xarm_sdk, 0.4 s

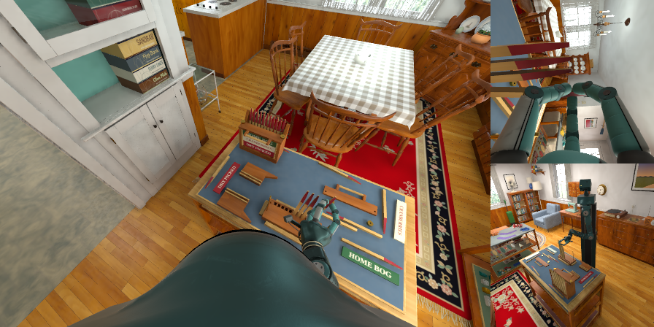R 344 -275 1115, 84 -54 1, -31 -47 83, 9, tips 0 -11 150, 9 5 150, -15 9 153. Base. Camera 103 3 1679, 59 1 -81, 1 -100 0
arm.set_servo_cartesian([343.8, -275.3, 1115.1, 89.3, -34.3, 58.0])
arm.set_gripper_position(50)
arm.move_thumb(0.0, -10.5, 149.9)
arm.move_index(8.5, 4.9, 150.4)
arm.move_middle(-15.3, 8.8, 152.5)
base.move(0.0, 0.0, 0.0)

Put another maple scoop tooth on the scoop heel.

arm.set_servo_cartesian([349.8, -273.3, 1106.9, 89.1, -34.3, 58.1])
arm.set_gripper_position(0)
arm.move_thumb(0.0, -7.0, 148.1)
arm.move_index(1.3, 0.6, 145.9)
arm.move_middle(-2.8, 1.8, 145.8)
